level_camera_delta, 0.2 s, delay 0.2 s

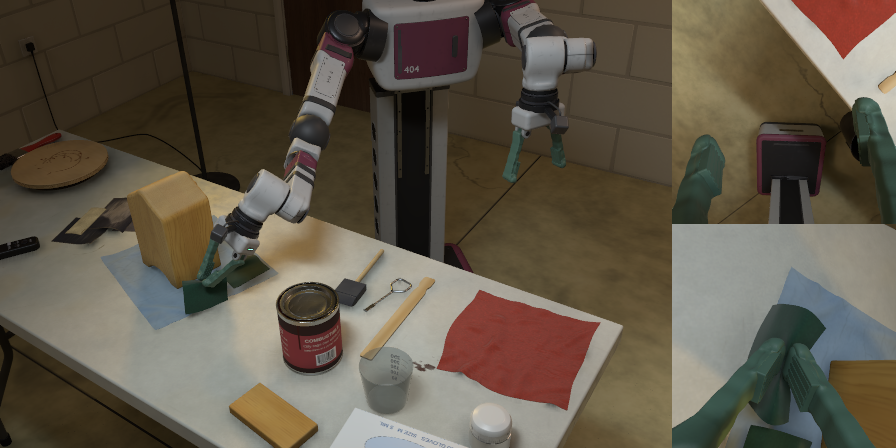R -299 841 1103, -61 75 -26, -64 -28 72, 2. L 331 672 1171, 2 100 -9, -89 -3 -45, 100. Camera 908, -3 55 83, 100 6 0

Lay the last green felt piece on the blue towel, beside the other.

R478531519500502503503 L500500500
